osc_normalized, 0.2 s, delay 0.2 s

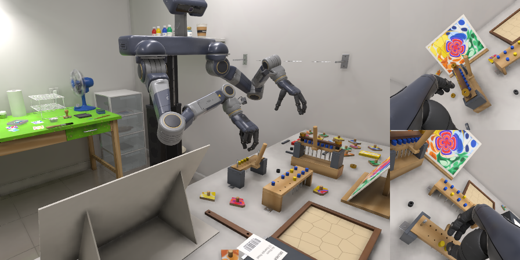R 427 -1 135, 0 0 -100, 100 1 0, 10, tips 14 34 124, 24 59 125, 5 59 125, -11 42 56, -22 42 51. L 462 270 249, 0 0 -100, -100 0 0, 96, tips 15 12 123, 21 -106 124, 4 -106 125, -13 -107 122, -28 -104 102. Base. Camera 958 -848 509, -67 68 -29, 71 70 -1

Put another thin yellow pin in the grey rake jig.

[0.235, -0.021, 0.106, 0.000, 0.000, 0.000, 0.71, 0.003, -0.008, 0.000, 0.000, 0.000, 0.000, 0.000, 0.000, 0.000, 0.000, 0.000, 0.000, 0.001, -0.008, 0.019, 0.000, 0.000, 0.000, 0.000, 0.000, 0.000, -1.00, 0.000, 0.000, 0.000, 0.000, 0.000, 0.000, 0.000, 0.000, 0.000, 0.000, 0.000, 0.000, 0.000, 0.000, 0.000, 0.000, 0.000, 0.000]
